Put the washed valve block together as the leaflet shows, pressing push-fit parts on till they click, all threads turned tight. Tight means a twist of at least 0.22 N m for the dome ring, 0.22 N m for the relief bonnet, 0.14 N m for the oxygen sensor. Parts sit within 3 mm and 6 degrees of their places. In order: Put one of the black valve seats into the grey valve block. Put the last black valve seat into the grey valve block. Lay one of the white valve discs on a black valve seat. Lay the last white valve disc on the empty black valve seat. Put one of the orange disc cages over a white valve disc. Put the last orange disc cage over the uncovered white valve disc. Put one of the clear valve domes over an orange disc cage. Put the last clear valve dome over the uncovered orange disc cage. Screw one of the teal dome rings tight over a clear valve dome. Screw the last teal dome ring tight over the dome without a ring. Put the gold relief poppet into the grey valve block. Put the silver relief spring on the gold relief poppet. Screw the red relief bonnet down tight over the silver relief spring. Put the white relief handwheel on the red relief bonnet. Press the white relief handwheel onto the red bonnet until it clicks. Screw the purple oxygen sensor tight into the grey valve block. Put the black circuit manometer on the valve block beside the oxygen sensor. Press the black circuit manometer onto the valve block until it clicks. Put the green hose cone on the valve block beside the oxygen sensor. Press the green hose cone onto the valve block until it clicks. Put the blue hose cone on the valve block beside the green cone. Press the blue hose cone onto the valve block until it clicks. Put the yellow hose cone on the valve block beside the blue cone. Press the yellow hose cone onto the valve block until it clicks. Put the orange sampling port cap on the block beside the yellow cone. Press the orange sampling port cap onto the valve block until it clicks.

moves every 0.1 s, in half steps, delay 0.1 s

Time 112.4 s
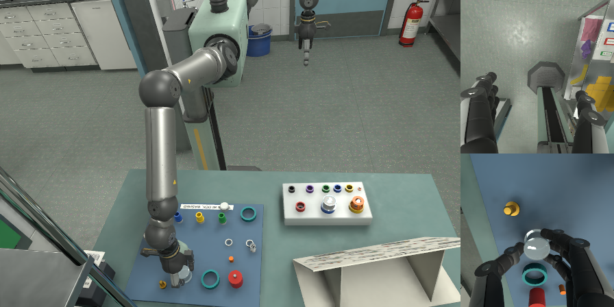C545 R431726349500600500507500600039t500471645i523514646m500527646r477514647e442601409 L563677570499600500485500401126t500576645i523426647m500426647r477426647e553585641

R514470507
R536462516
R559460523
R585466530
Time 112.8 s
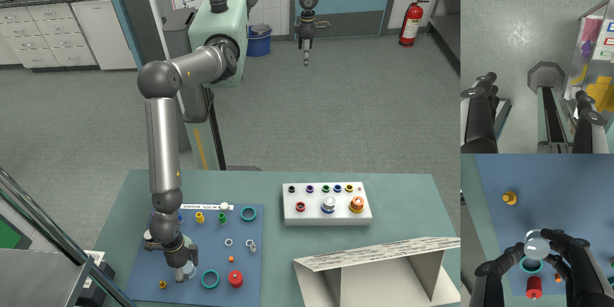C545 R437719350500600500508500600039t500471645i523514646m500527647r477514647e443595411 L563677570499600500485500401126t500576645i523426647m500426647r477426647e553585641

R606474536
R614478539
R616478540
R616476538500498500500
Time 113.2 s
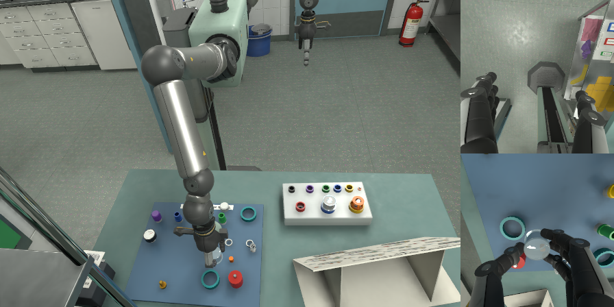C545 R461714358500600500508500600039t500471645i523514646m500527647r477514647e447588413 L563677570499600500485500401126t500576645i523426647m500426647r477426647e554585641

R616476540
R618476539
R618478539
R618478539
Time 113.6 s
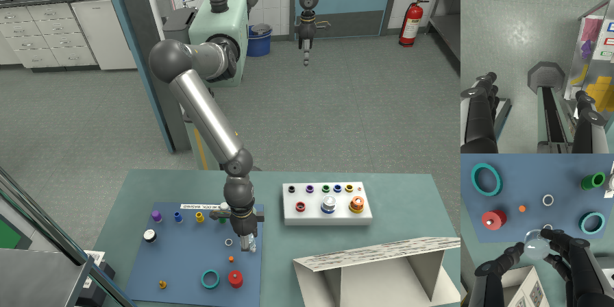C545 R487710366500600499507501600039t500471645i523514646m500527647r477514647e452585413 L563677570499600500485500401126t500576645i523426647m500426647r477426647e553585641

R618478539
R618476539500500500500
R618476539
R620476538
